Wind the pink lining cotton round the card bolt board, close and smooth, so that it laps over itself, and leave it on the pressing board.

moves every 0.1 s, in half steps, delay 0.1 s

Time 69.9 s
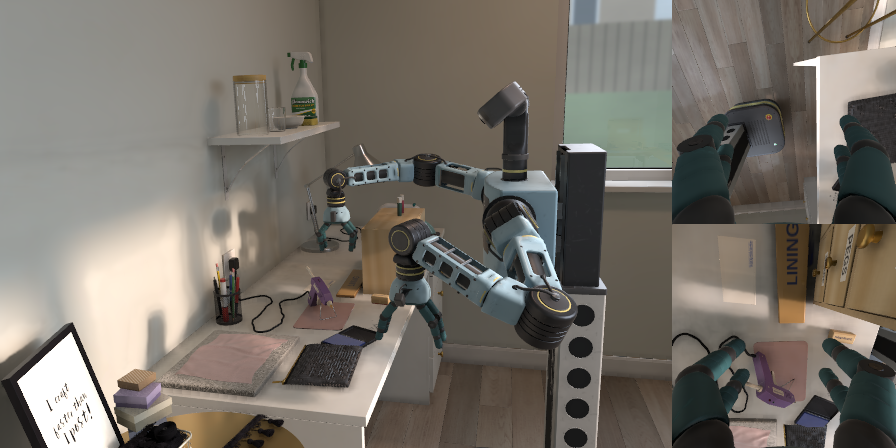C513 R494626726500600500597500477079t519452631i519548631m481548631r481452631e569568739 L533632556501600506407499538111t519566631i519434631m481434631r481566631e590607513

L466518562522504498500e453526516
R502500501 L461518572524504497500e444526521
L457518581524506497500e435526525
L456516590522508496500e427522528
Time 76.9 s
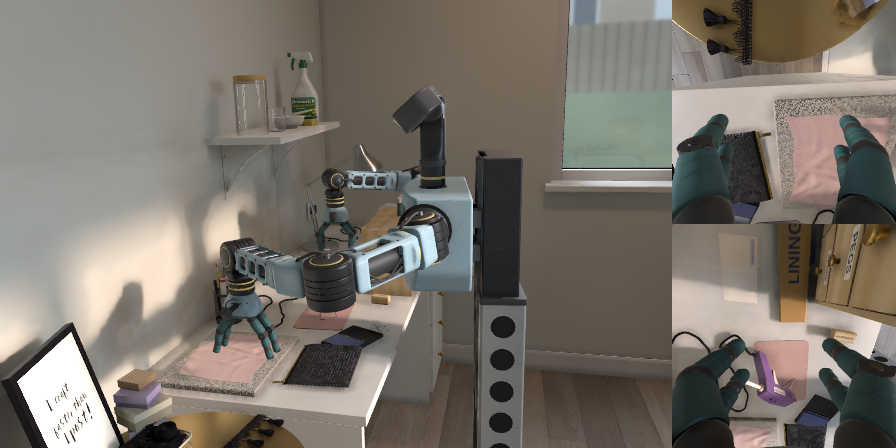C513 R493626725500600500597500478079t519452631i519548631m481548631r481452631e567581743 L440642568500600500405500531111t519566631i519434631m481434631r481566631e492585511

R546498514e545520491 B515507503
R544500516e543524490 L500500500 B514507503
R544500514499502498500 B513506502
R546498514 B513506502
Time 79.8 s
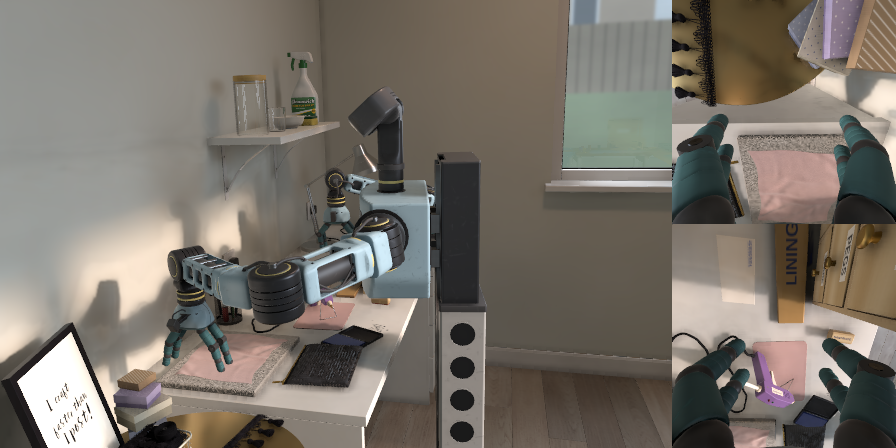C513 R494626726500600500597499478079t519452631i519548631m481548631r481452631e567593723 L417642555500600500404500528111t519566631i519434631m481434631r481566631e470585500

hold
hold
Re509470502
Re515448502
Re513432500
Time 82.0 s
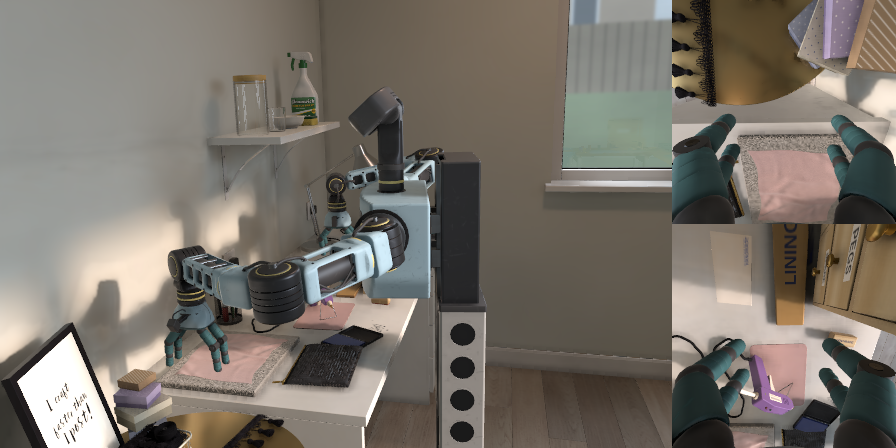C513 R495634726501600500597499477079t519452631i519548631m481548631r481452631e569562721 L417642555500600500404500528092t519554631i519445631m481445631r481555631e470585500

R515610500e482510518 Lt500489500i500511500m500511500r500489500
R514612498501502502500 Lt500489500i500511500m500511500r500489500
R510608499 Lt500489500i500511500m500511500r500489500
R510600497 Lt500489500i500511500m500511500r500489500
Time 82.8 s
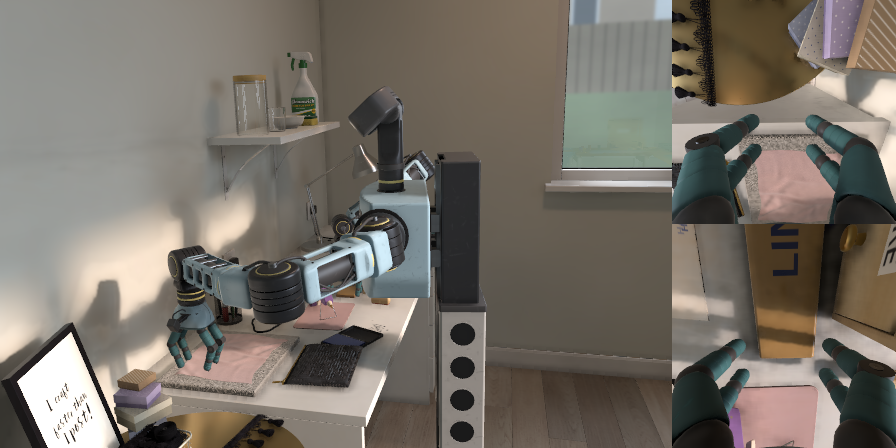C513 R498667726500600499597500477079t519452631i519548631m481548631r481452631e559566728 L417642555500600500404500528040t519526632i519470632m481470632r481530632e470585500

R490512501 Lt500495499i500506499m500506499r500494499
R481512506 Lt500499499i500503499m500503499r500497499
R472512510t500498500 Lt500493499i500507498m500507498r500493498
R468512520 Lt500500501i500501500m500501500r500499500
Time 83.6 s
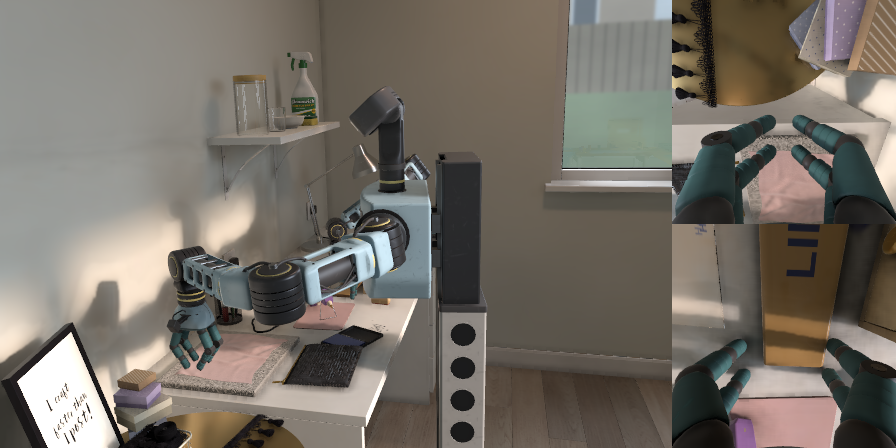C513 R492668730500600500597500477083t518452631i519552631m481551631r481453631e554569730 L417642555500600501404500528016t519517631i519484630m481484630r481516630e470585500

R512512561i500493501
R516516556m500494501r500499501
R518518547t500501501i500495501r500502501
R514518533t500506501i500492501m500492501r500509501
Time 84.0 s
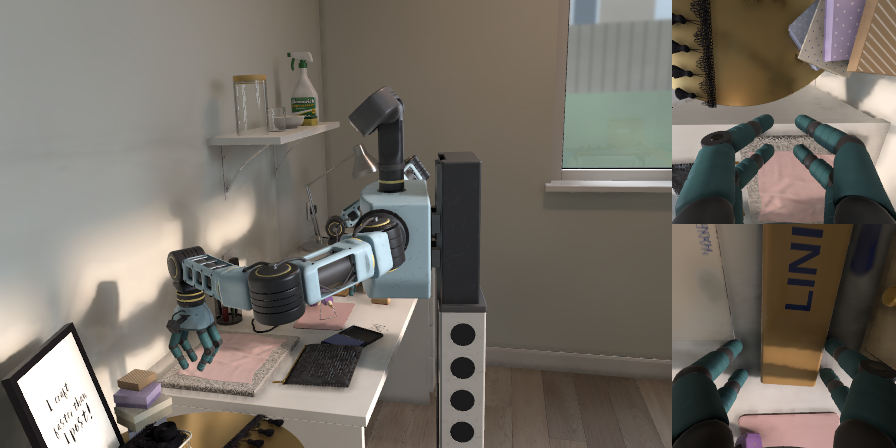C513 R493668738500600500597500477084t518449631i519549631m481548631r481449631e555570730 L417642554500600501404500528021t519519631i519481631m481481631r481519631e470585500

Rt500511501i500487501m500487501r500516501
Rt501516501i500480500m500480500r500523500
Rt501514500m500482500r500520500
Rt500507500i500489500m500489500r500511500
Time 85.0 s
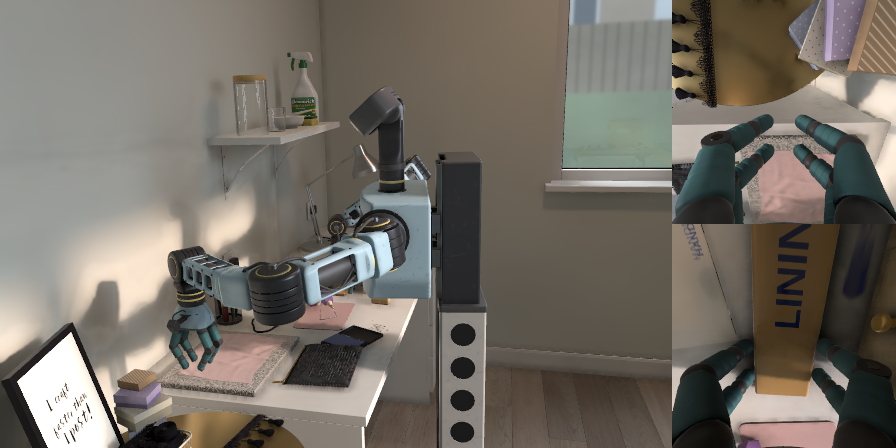C513 R494668741500600500597500476064t519461631i519541631m481539631r481459631e555569730 L417642555500600501404500528021t519519631i519481631m481481631r481519631e470585500

hold
hold
R502508501t500499500i500497500m500498500r500503500 L501498504
R502498499t500504500i500489500m500490500r500512500
R502496499t500511499i500480498m500481498r500521498
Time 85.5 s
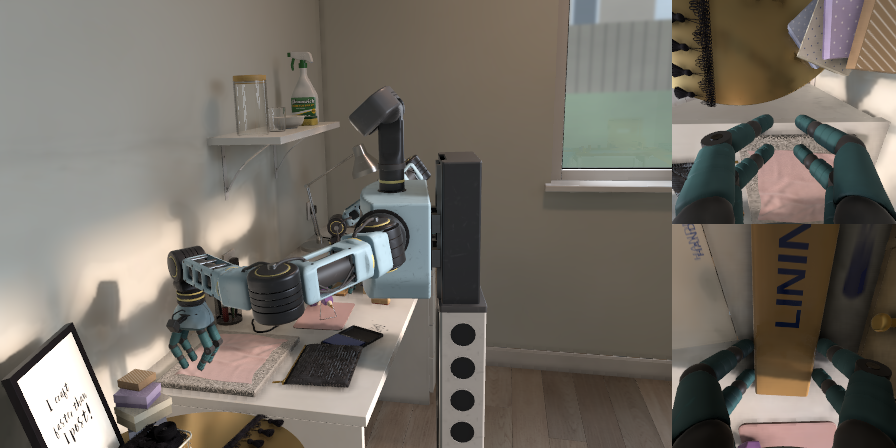C513 R494668741500600500597500476063t519461631i519541631m481539630r481459631e556569730 L417642555500600500404500528021t519519631i519481631m481481631r481519631e470585500

Rt500516499i500473496m500475496r500528496
Rt500514498r500528495
R501494498
R502480499i500474495
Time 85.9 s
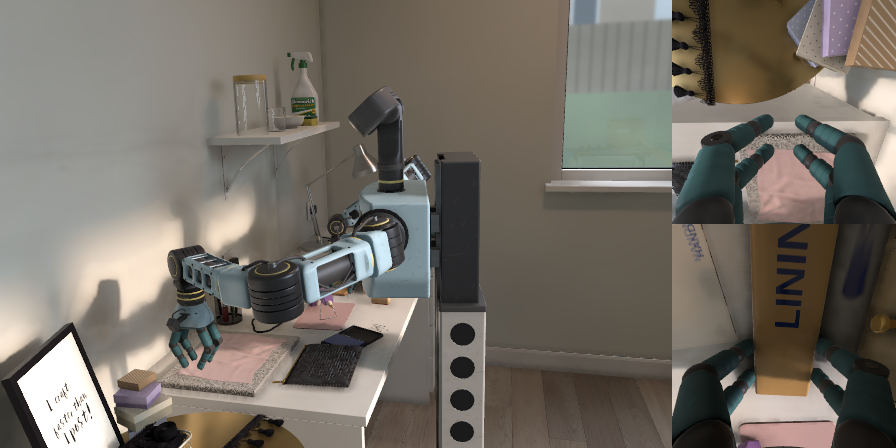C513 R494667741500600500597500477059t519464631i519539631m481537631r481461631e556569729 L417642556500600500404500528021t519519631i519481631m481481631r481519631e470585500

R500462500
R500430500
R499402498500502500500
R496376495e539482476
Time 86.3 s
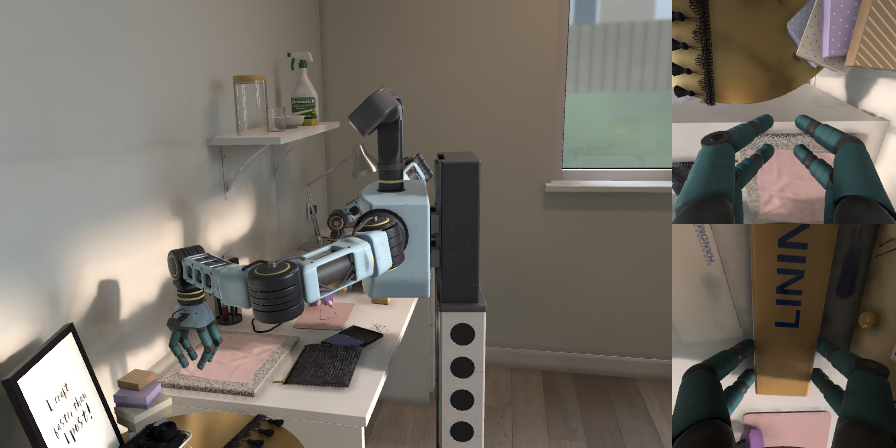C513 R494660741500600500597500476059t519464631i519539631m481537631r481461631e560566727 L417642556500600500404500528021t519519631i519481631m481481631r481519631e470585500

R492364488e535486477
R483364470e525494484
R475374449
R460404420
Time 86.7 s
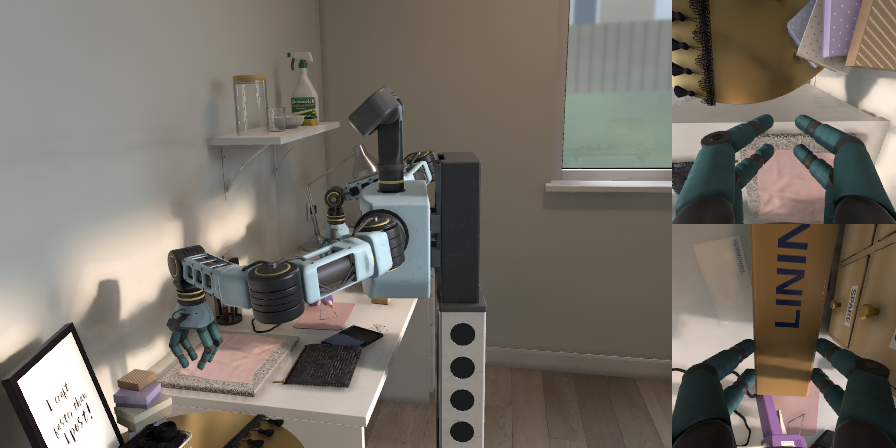C513 R492638739499600500597501476059t519464631i519539631m481537631r481461631e565564724 L417642556500600500404500528021t519519631i519481631m481481631r481519631e470585500

R449434396
R439464378
R437482371
R436494367
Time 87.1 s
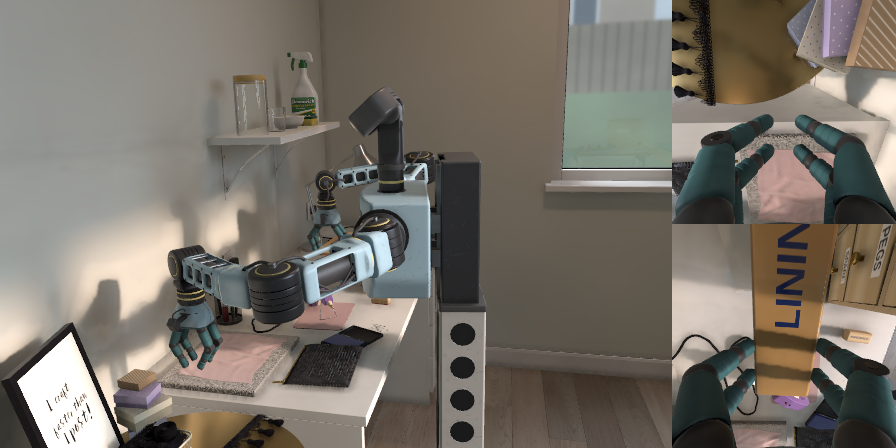C513 R483627722500600500597500476059t519464631i519539631m481537631r481461631e557566728 L417642556500600500404500528021t519519631i519481631m481481631r481519631e470585500

R435498365
R435500365
R435500365498502501500
R435500365
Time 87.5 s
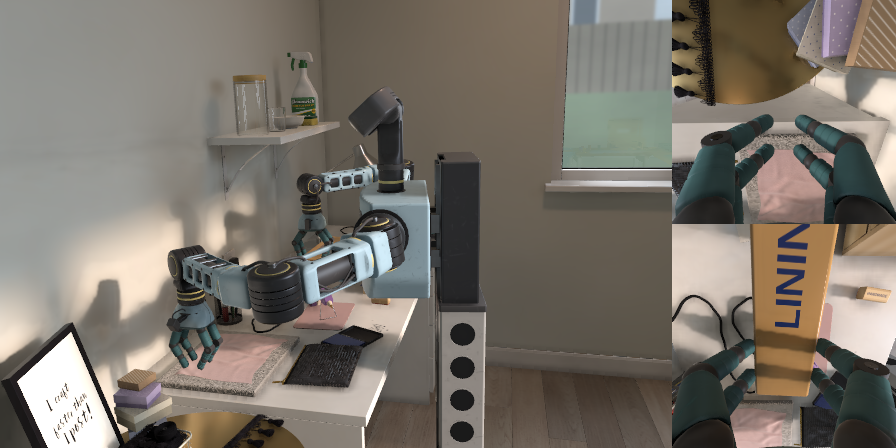C513 R472627700500600501597500476059t519464631i519539631m481537631r481461631e537575735 L417642556500600500404500528021t519519631i519481631m481481631r481519631e470585500

R435500365e330576487
R436500367e330568467
R436498367e335556448
R438498366501502502500e343542434
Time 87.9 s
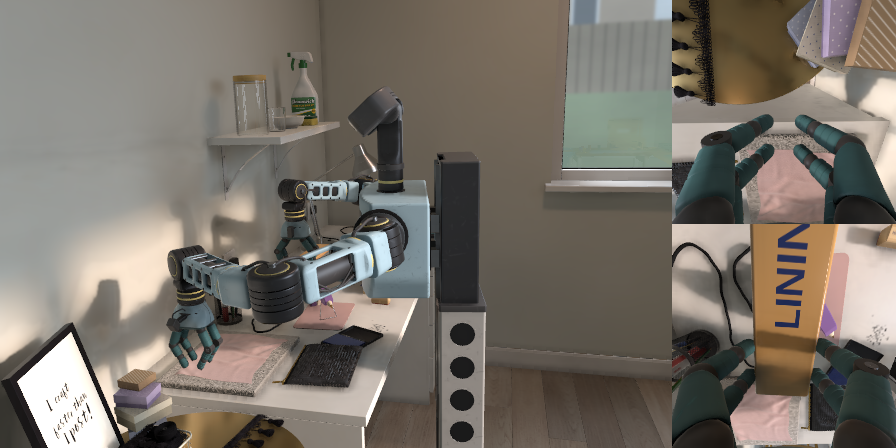C513 R461627678501600500597499475059t519464631i519539631m481537631r481461631e509587731 L417642556500600500404500528021t519519631i519481631m481481631r481519631e470585500

R438498366e354520422
R438498366e366496414
R436498367e379482406
R436500367499502502500e391478399 L501500496
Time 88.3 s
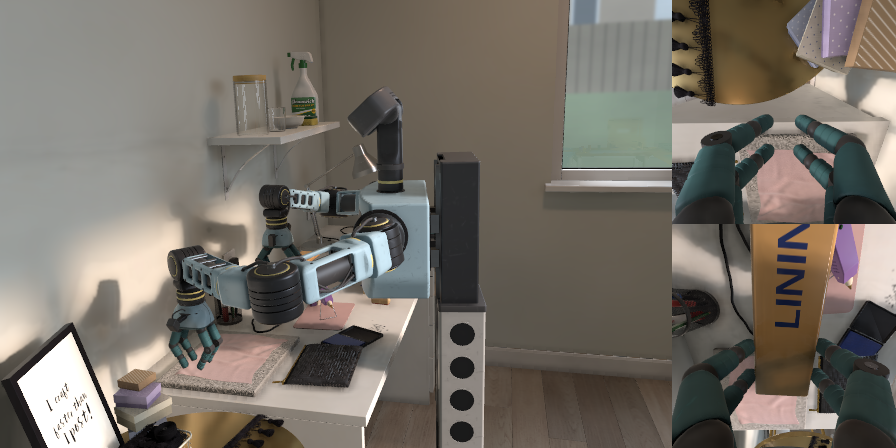C513 R450627655501600501597499474059t519464631i519539631m481537631r481461631e485589717 L417642556500600500404500528021t519519631i519481631m481481631r481519631e470585500

R436500369e404472393 L498500492
R436504369e417474389 L495502489
R437506371 L492504486
R437512371 L491506484
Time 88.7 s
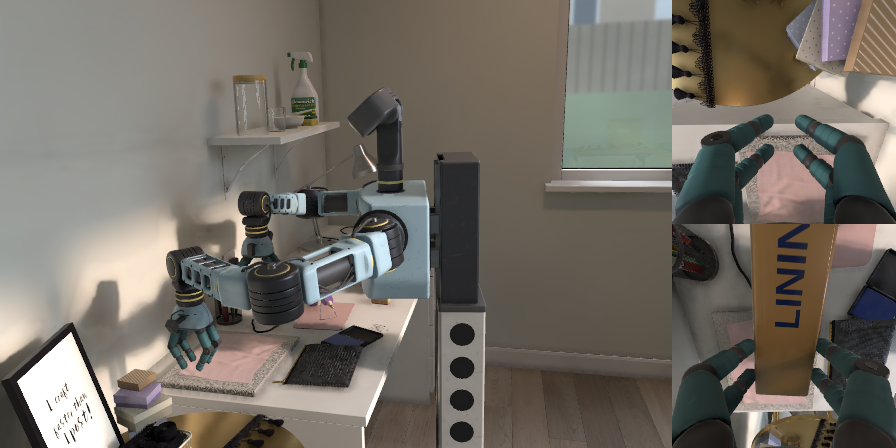C513 R439627633501600501596500473059t519464631i519539631m481537631r481461631e470585698 L416642554500600500404500528021t519519631i519481631m481481631r481519631e470585500

R437518371499502502500 L491506484
R438526372 L491506484
R438538374497502503500 L491506484500502500500
R440552382 L492504488
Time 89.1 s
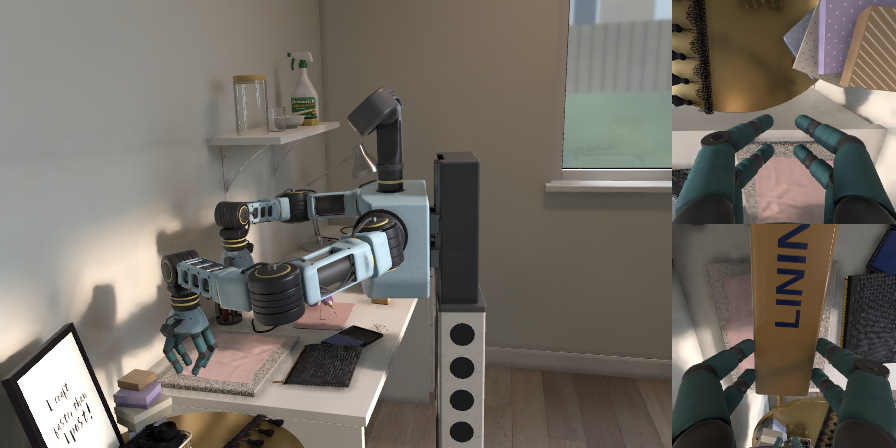C513 R428630611501600501596499472059t519464631i519539631m481537631r481461631e463584675 L414643551500600500404500528021t519519631i519481631m481481631r481519631e471585499

R445566391 L495502491
R455580411
R466586435
R479576463
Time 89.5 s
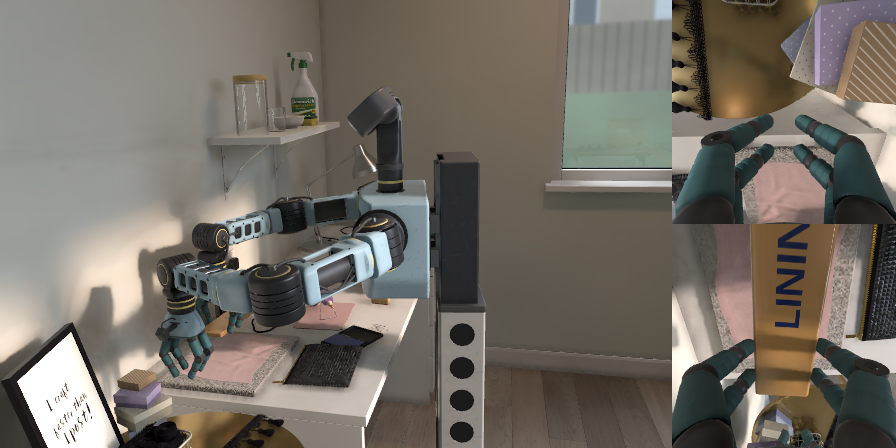C513 R420642593501600501596499472059t519464631i519539631m481537631r481461631e464588654 L413644549500600500404500529021t519519631i519481631m481481631r481519631e471585499

R487560483
R494536495
hold
hold
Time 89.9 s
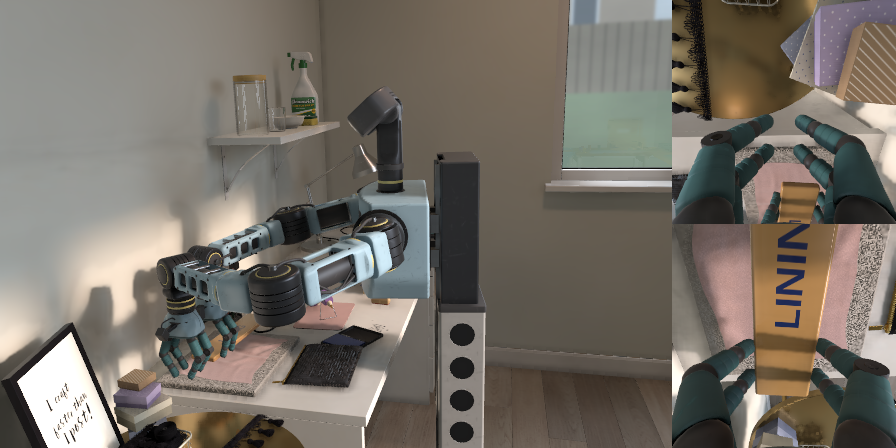C513 R417651589500600500596500472059t519464631i519539631m481537631r481461631e465591649 L413644550500600500404500529021t519519631i519481631m481481631r481519631e471585499

hold
R503500503
hold
hold
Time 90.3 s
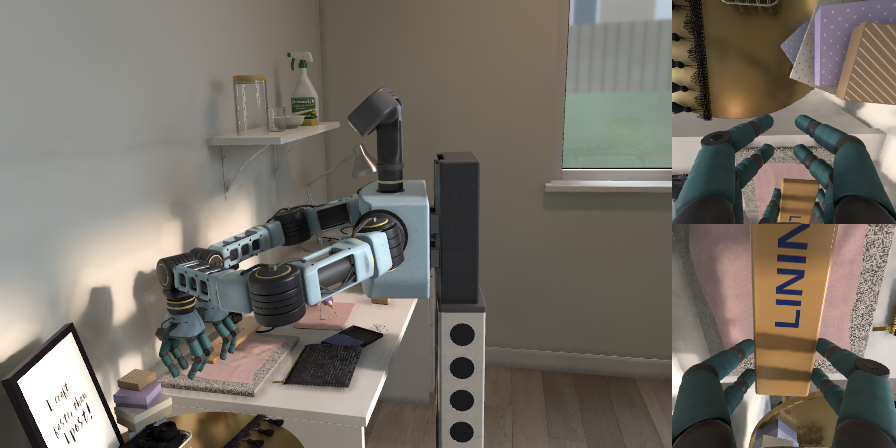C513 R417652589500600500596500472059t519464631i519539631m481537631r481461631e465591649 L413644550500600500404500529021t519519631i519481631m481481631r481519631e471585499

hold
hold
hold
L504498499
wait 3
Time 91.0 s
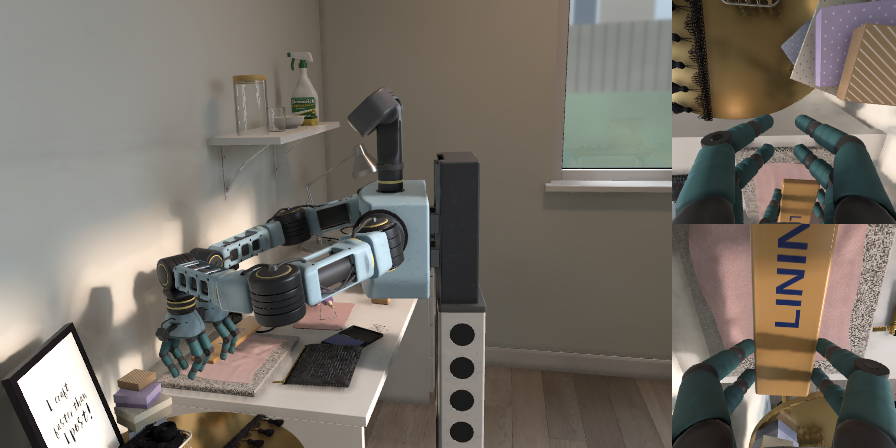C513 R417652589500600500596500472059t519464631i519539631m481537631r481461631e465591650 L413644549500600500404500529021t519519631i519481631m481481631r481519631e471585499

R503508503500498500500
R501520504500496500500
R501532504500494500500
R503540503500492500500
R503540503500492500500
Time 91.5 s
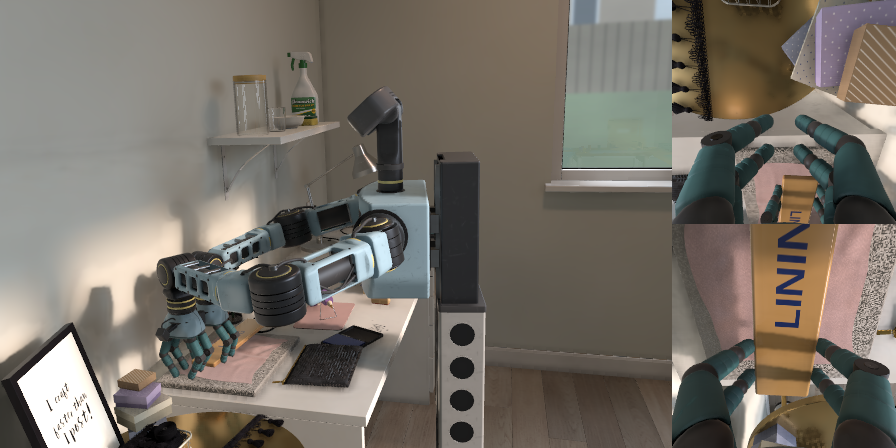C513 R417655589500600500597500474059t519464631i519539631m481537631r481461631e466593649 L413644549500600500404500529021t519519631i519481631m481481631r481519631e471585499

R503538503
R503530503
R503522503
hold
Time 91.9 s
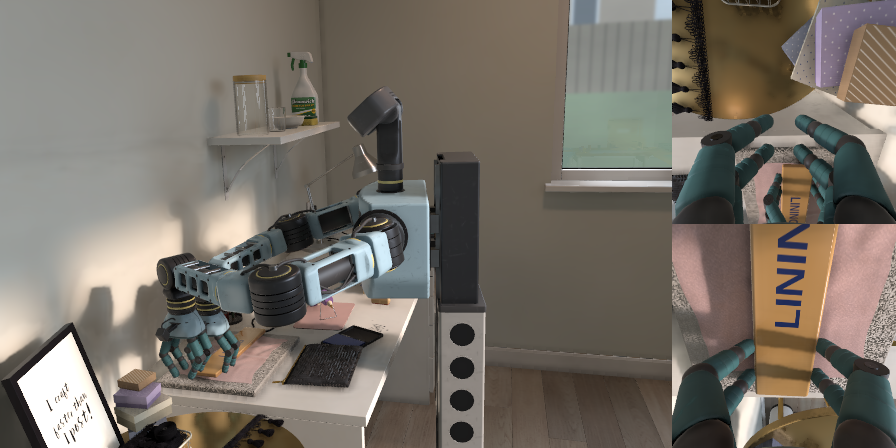C513 R417662589500600500597500477059t519464631i519539631m481537631r481461631e467595648 L413644549500600500404500529021t519519631i519481631m481481631r481519631e471585499

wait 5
R503498503
hold
hold
hold
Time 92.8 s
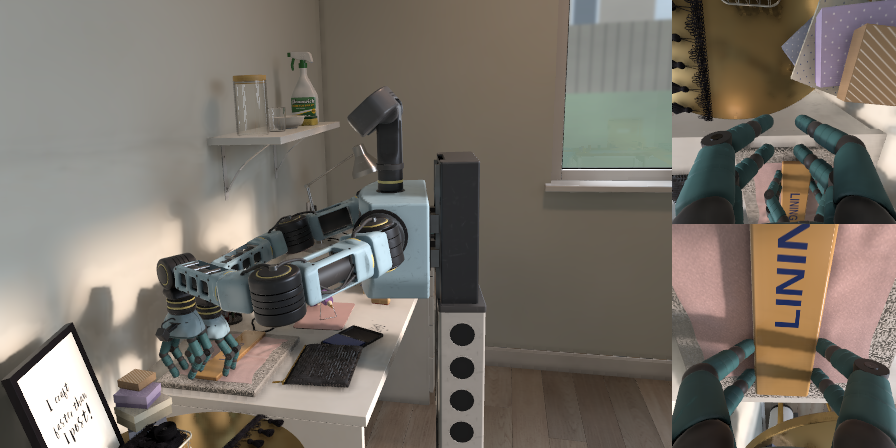C513 R417663590500600500597500477060t519463631i519540631m481537631r481461631e467596648 L413644549500600500404500529021t519519631i519481631m481481631r481519631e471585499

Rt500506500i500487499m500488499r500514499
R502500501t500501500i500501500m500501500r500501500
Rt500498500i500502500m500502500r500498500
Rt500496500i500504500m500504500r500496500
Rt500493500i500505500m500506500r500494500
R503498503t500494500
Ri500501500r500498500
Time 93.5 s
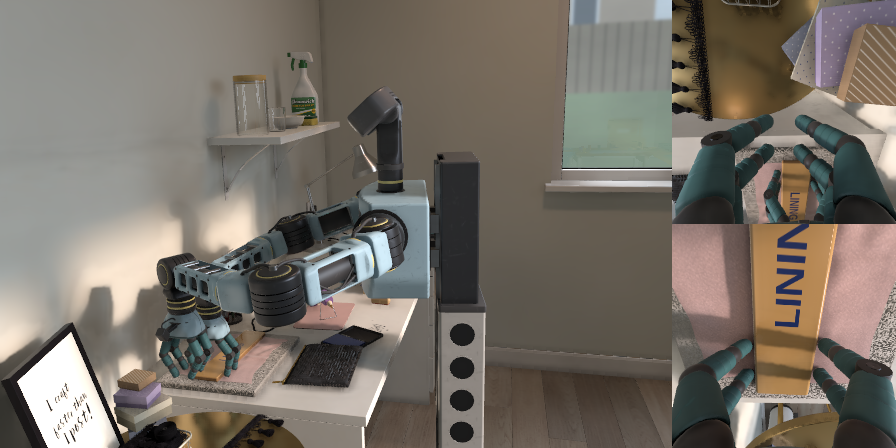C513 R417663590500600500597500477072t519457631i519545631m481543631r481455631e467596648 L413644549500600500404500529021t519519631i519481631m481481631r481519631e471585499

Rt500499500m500501500
R502494501r500501500
R502486501
R504474505
R505464511
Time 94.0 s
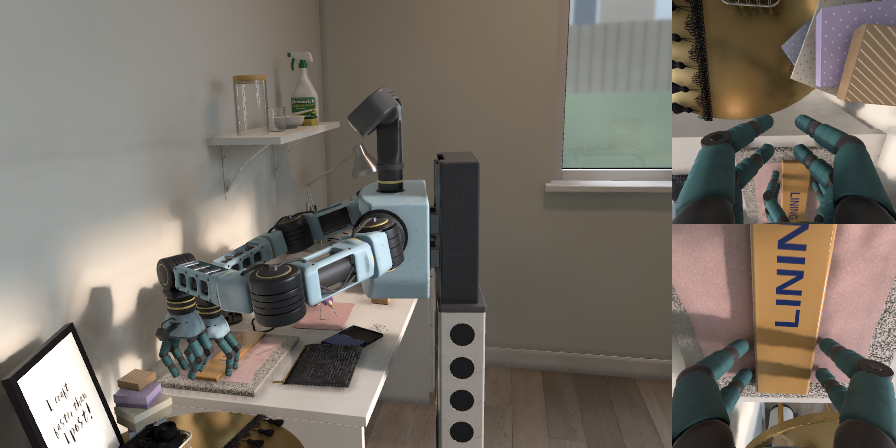C513 R417662590500600500597500477073t519456631i519545631m481544631r481455631e466595648 L413644549500600500404500529021t519519631i519481631m481481631r481519631e471585499

R506464513
hold
hold
hold
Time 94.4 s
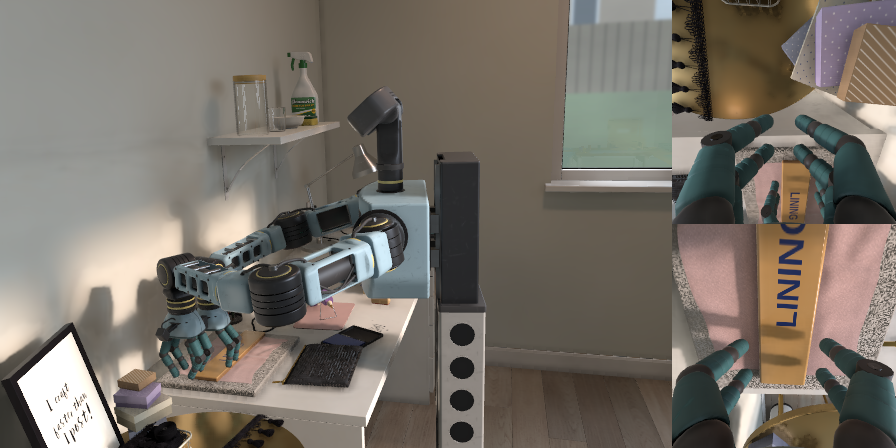C513 R418657591500600500597500477073t519456631i519545631m481544631r481455631e465593651 L413644549500600500404500529021t519519631i519481631m481481631r481519631e471585499

hold
R499498523500502500500t500507500i500494500m500494500r500506500 L495506526
R495498547500504500500t500513500i500488500m500488500r500512500 L489512553498498501500
R489498576500508500500t500513500i500488500m500488500r500512500 L481520585498496501500
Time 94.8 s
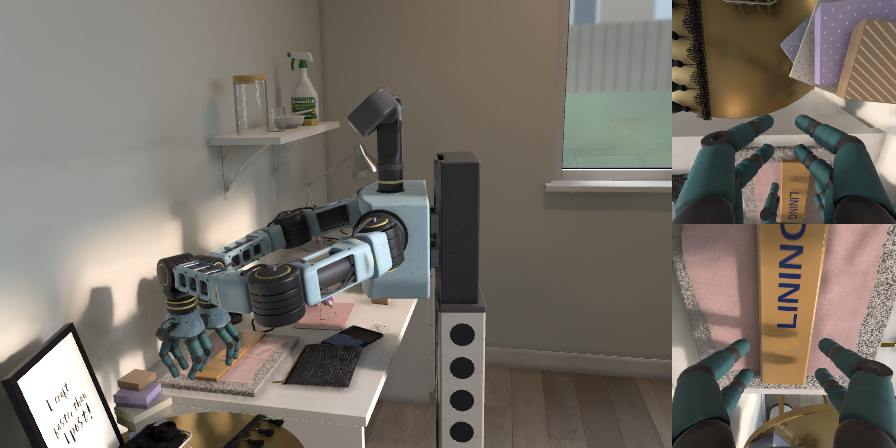C513 R417657594500600500597500476062t519462631i519540631m481540631r481460631e464593654 L412645552500600500404500528021t519519631i519481631m481481631r481519631e469586501

R488498593500510500500t500512500i500488500m500488500r500512500 L475524605
R486500602500512500500t500512500i500488500m500488500r500512500 L474528618501496502500
R487500604500512500500t500511500i500488500m500488500r500512500 L473528622501496502500
R485500605500514500500t500505500i500489500m500490500r500510500 L473530622501496502500
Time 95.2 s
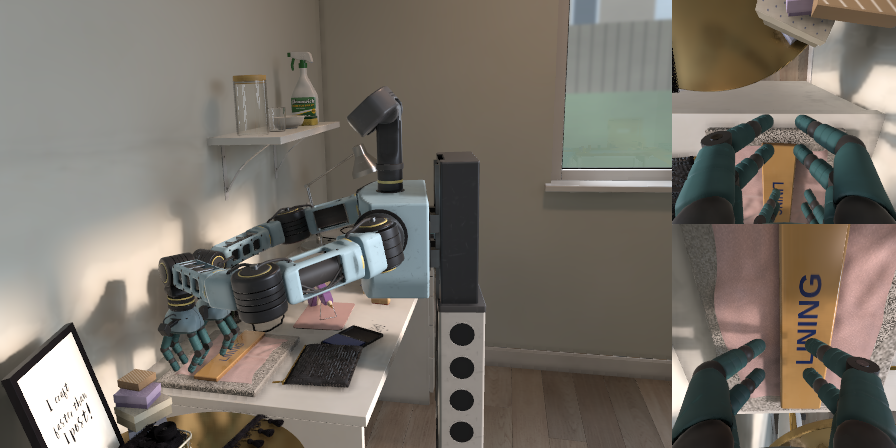C513 R415657610500600500595500470033t519477631i519526631m481526631r481474631e464594669 L407650571501600500403501526021t519519631i519481631m481481631r481519631e459589515

R485500605500514500500t500504500i500494500m500495500r500505500 L471530621501496502500
R484504603500512500500i500496499m500497499r500504499 L472532619501496502500
R487508598502510499500t500510497i500487495m500487495r500513495 L474532612
R490518580t500503499i500494498m500494498r500506498 L480538594501498502500
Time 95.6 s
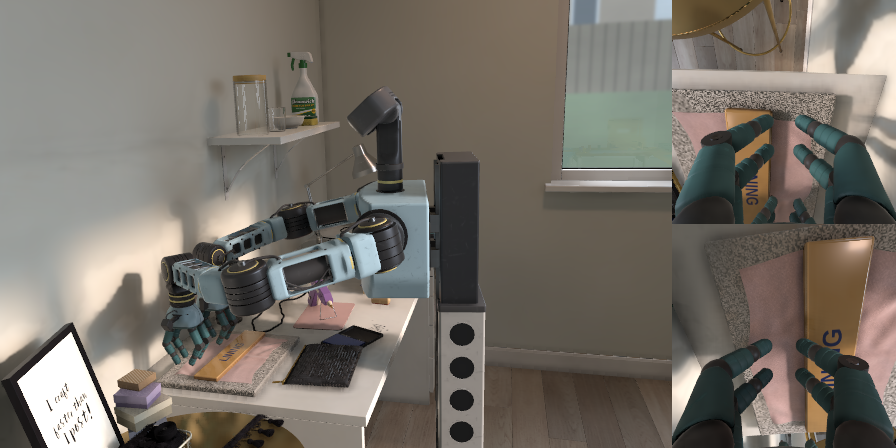C513 R411658627499600500593500463019t519482630i519518630m481518630r481482630e465594681 L402655590501600499403501524021t519519631i519481631m481481631r481519631e452592533

R493526560t500498501i500501501m500501501r500499501 L485542571
R496530537 L492540544
R499526517500500500500t500497501i500505502 L495532520
R502516506 L500520506
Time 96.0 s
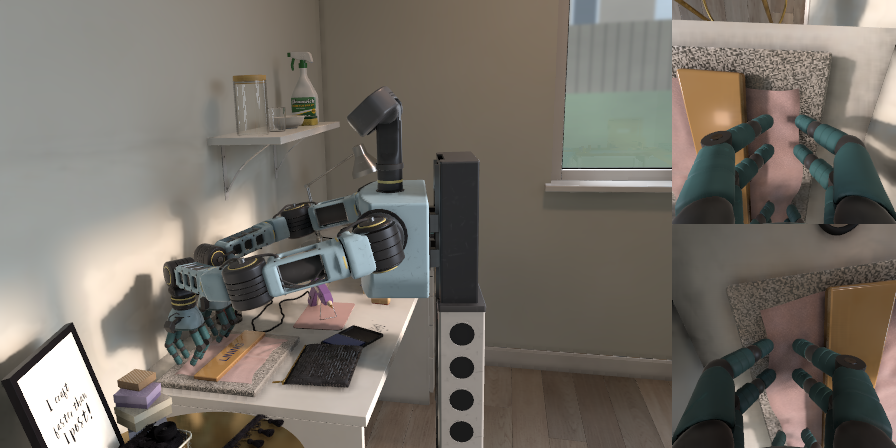C513 R410662635500600500592500462020t519481631i519518631m481518631r481482631e467596685 L400662600501600499403501523021t519519631i519481631m481481631r481519631e451595544

hold
L502502499
hold
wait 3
R501500498i500501500
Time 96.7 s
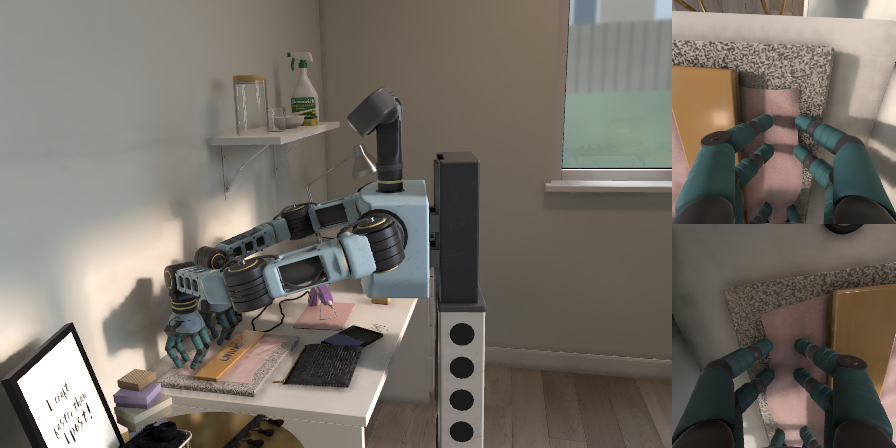C513 R410663635500600500592500462021t519481631i519519631m481519631r481481631e467596686 L400663600500600500403500523021t519519631i519481631m481481631r481519631e451596544

L501498498
hold
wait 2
R502502499 L502502499
Rm500501500
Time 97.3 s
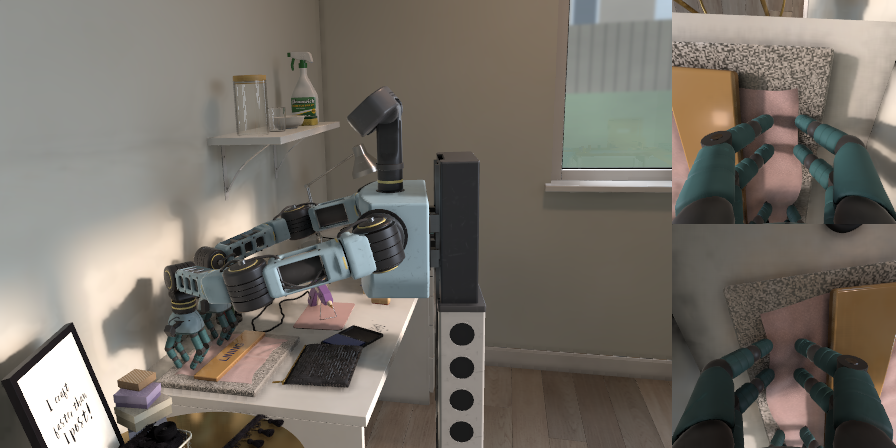C513 R410663635500600500593500462021t519481631i519519631m481518631r481481631e467596685 L400663600500600500403500523021t519519631i519481631m481481631r481519631e451596544

R502504499
Ri500501501
Rm500502501
Li500499500m500499500
Ri500502501
hold
R504502499t500505500i500496500m500496500r500505500 L502502499t500495500i500504500m500504500r500495500
R505502496 L506502498
R507502496t500505500i500495500m500496500 L508502498t500495500i500504500r500495500
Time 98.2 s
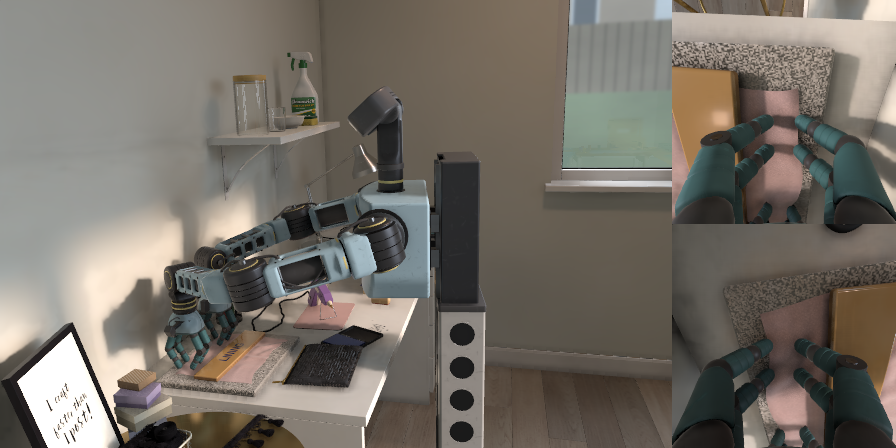C513 R410663635500600500593500462018t519483631i519517631m481517631r481483631e467596685 L400663600500600500403500523018t519517631i519483631m481482631r481518631e451596544

R507502496t500505500i500495500m500496500r500505500 L510502497t500495500i500505500m500504500r500494500
R508502498t500505500i500496500m500496500r500505500 L510502497t500495500i500505500m500504500r500494500
R510502497t500505500i500496500m500496500r500505500 L510502497t500495500m500504500
R510502497t500505500i500495500m500496500r500505500 L512502497t500495500i500505500m500504500r500493499
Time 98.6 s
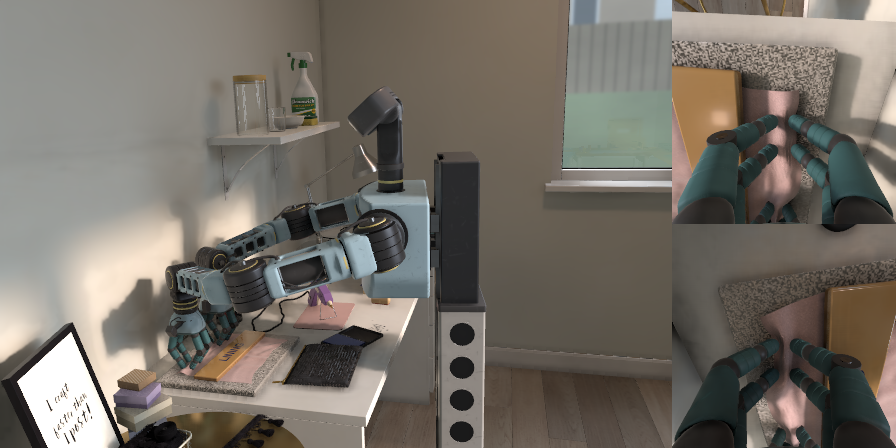C513 R411663634500600500592500462007t519489631i519513631m481513631r481488631e467596686 L401663599500600500403500523006t519511631i519488631m481487631r481515632e451596543

R510502497t500505500m500496500r500505500 L512502497t500495500i500505500m500504500r500492499
R508502498t500505500i500496500m500496500r500506499 Lt500495500i500505500m500504500
R508502498t500505500i500495500m500496500r500507499 L508502498t500495500i500505500m500504500r500493499
Rt500506500m500495500r500507499 Lt500498499i500506499m500504500r500494499
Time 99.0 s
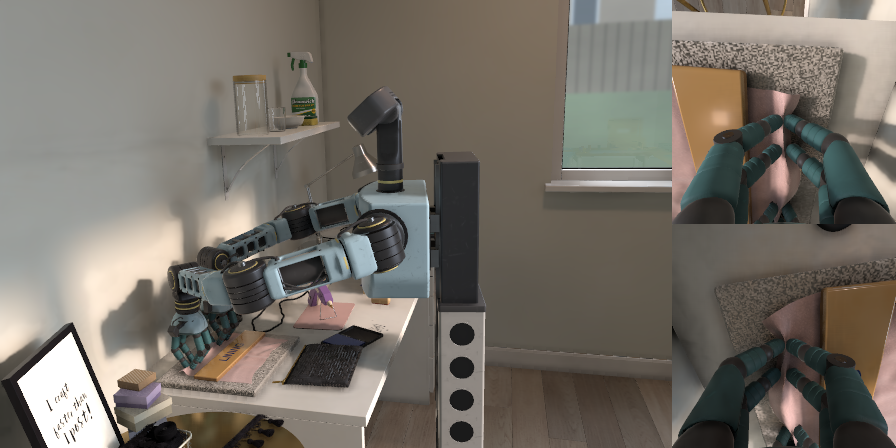C513 R412663634499600500592501462000t519494632i519510631m481509631r481490632e467596686 L402663599500600500403500523000t519507632i519491632m481491631r481508631e452596542

Rt500502499i500494499m500495500r500506499 Li500507499m500505500r500494500
R506500498i500493499m500500499r500507499 L506500498i500503499m500501500
R510494497i500492499m500500499r500508499 L508494498r500493499
R513484496499498498500t500507497i500494497m500494497r500506497 L513486496500502500500t500493497i500507497m500507497r500492496
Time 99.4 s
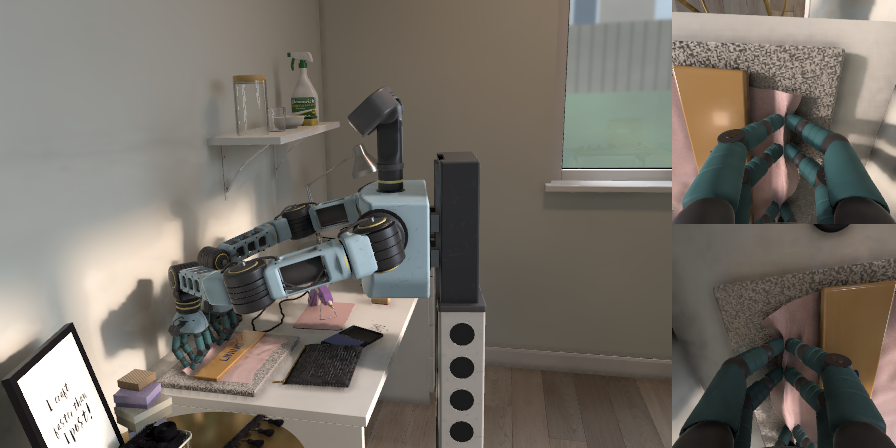C513 R413663633500600500593500462000t519492633i519508632m481509632r481493632e467596686 L402663599500600500403500523000t519508632i519492632m481491632r481507633e452596541

R519474494499496498500t500511496i500490495m500487496r500509495 L519474494500504500500t500490496i500512494m500513494r500488493
R526468495499494496500t500514494i500486492m500482493r500513492 L523468493499504496500t500488495i500516492m500517492r500485491
R529470493498494492500i500484492r500515492 L527470492497504490500
R533476492496492487500m500484492 L530476489496504487500
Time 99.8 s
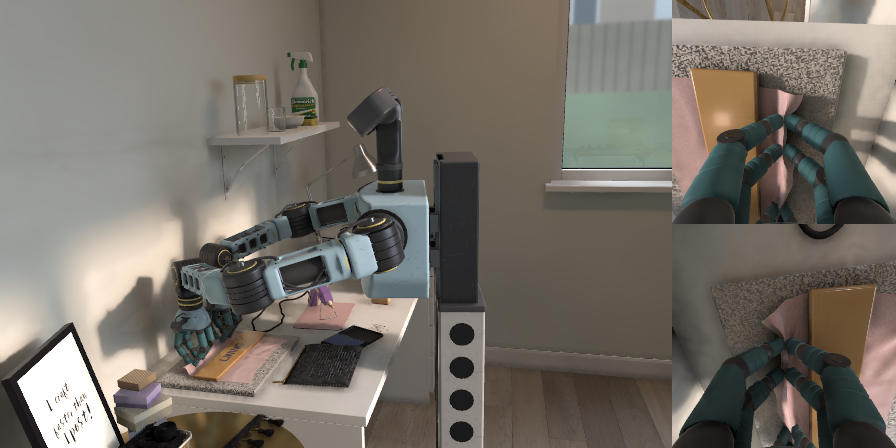C513 R416659632501600500593499464000t519494632i519509632m481508632r481493632e467594688 L405659598501600500403501525000t519508632i519492632m481492632r481507632e452594538

R535482490494494485500 L534484488495506485500
R536492489493494483500 L536492487495506483500
R538500489493494483500 L536500489495504483500
R533508492495494485500 L533504490495504485500
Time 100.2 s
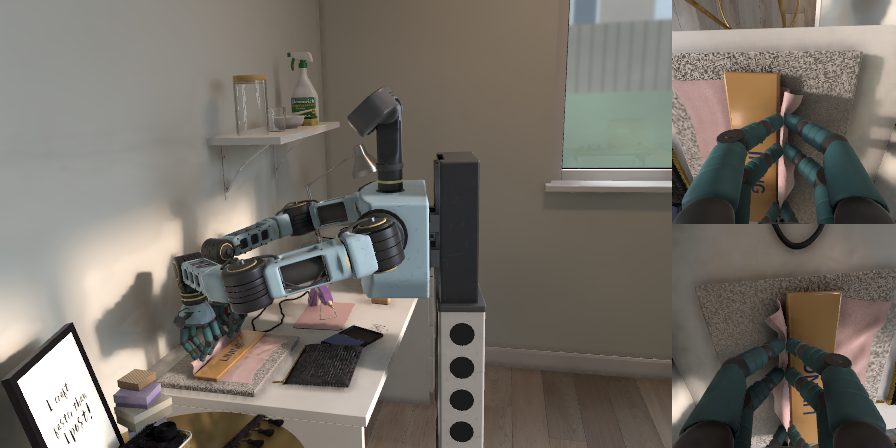C513 R422656631509599497594490468000t518494632i519509632m481508632r481493632e468595689 L411657596509600497404510528000t519508632i519492632m481492632r481507632e452594537

R526512495497494488500 L523508493497504488500
R516510497498496492500 L515508495498502492500
hold
hold
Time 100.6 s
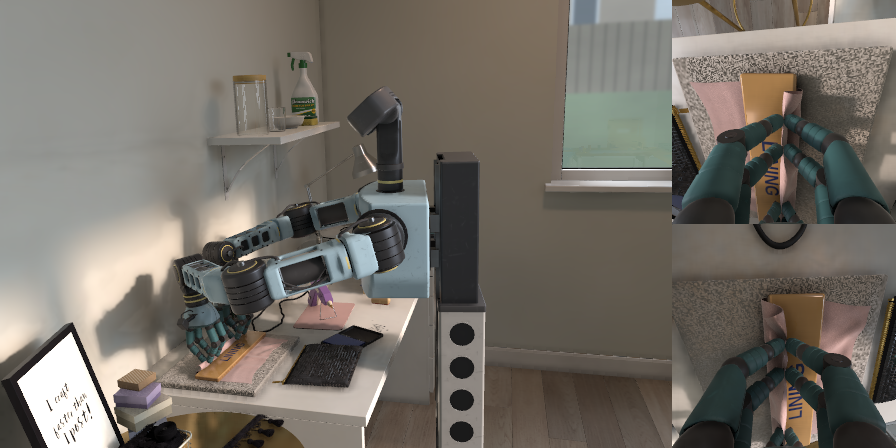C513 R426658630516599495594483471000t518494632i519509632m481508632r481493632e468596689 L414658595516599495406516529000t519507632i519492632m481492632r481507632e452595537

L504500499499500498500
R502500499
hold
Ri500484492r500515492 Lt500489495m500515493r500485492
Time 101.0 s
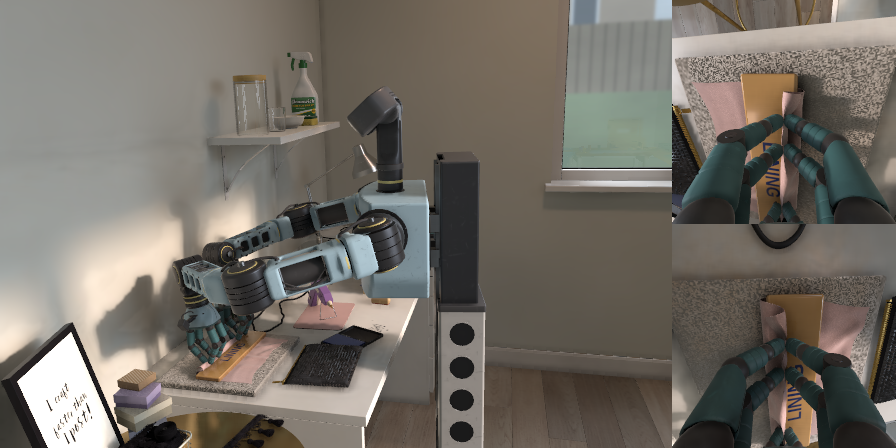C513 R426658630517599495594483471000t518494632i519509632m481508632r481493632e468596689 L415658595517598495406518529000t519507632i519492632m481492632r481507632e452595537

Rt500503497i500493495m500493496r500506495 L502500499500498500500t500497497i500507496m500506496r500494496
R502500501500498500500t500487499i500510499m500510499r500489499 L502500499501496502500t500512499i500490499m500490499r500511499
R502502501t500478499i500521499m500522499r500478499 L502506501t500522499i500478499m500478499r500523499
R504506501500498500500t500476500i500523500m500524500r500476500 L504508499t500522500i500476500m500476500r500524500
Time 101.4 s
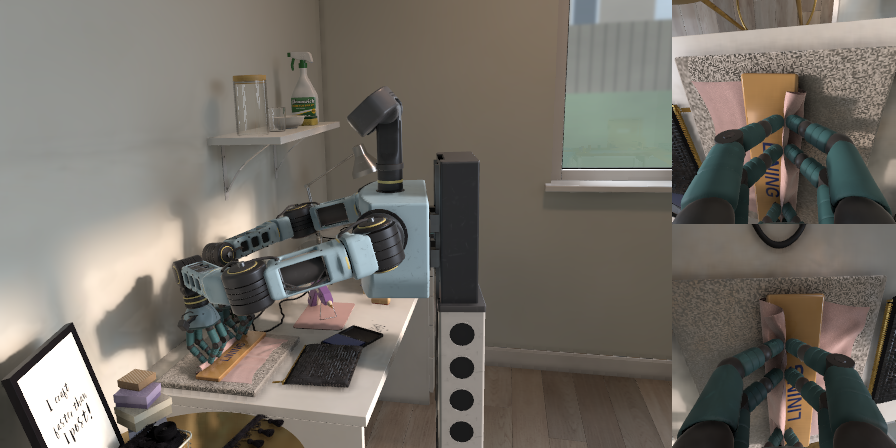C513 R426659630517598495594483472016t518483631i519515631m481515631r481485631e468596689 L415659595516599495405517528016t519517631i519485631m481485631r481515631e452595537

R512500499t500485500i500516500m500517500r500484500 L515502495500500500500m500484500r500517500
R522492496t500494500m500508500 L529490492i500492500
R527490492 L535486490
R529490492i500501500m500501500 L533488490i500499500r500501500
